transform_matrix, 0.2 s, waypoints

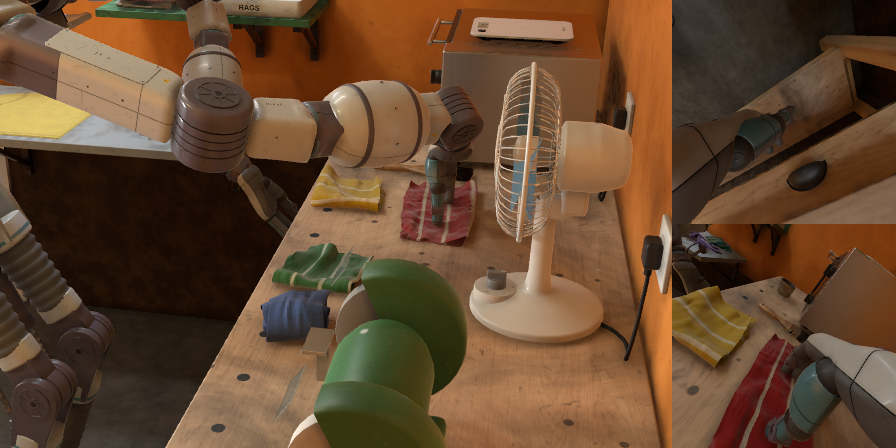R 844 121 871, 0 1 -100, -2 100 1, 82, tips 21 6 153, 30 108 154, 5 110 154. L 535 367 744, 100 -3 -1, 1 7 100, 0, tips 83 -118 98, 33 -101 130, 6 -105 138. Base. Camera 956 -1598 1614, -16 89 -42, 98 18 1
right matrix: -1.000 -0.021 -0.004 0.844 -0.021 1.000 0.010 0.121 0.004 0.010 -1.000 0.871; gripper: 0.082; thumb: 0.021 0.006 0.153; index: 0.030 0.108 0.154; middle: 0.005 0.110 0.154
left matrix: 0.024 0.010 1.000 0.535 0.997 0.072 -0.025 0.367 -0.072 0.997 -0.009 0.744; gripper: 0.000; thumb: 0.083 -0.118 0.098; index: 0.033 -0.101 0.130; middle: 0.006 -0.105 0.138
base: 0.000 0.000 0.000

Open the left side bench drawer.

right matrix: -1.000 -0.021 -0.006 0.845 -0.021 1.000 0.018 0.121 0.005 0.018 -1.000 0.868; gripper: 0.049; thumb: 0.022 0.028 0.153; index: 0.030 0.094 0.154; middle: 0.006 0.100 0.154
left matrix: 0.167 -0.041 0.985 0.561 0.981 0.109 -0.162 0.377 -0.100 0.993 0.058 0.741; gripper: 0.001; thumb: 0.083 -0.119 0.097; index: 0.034 -0.100 0.130
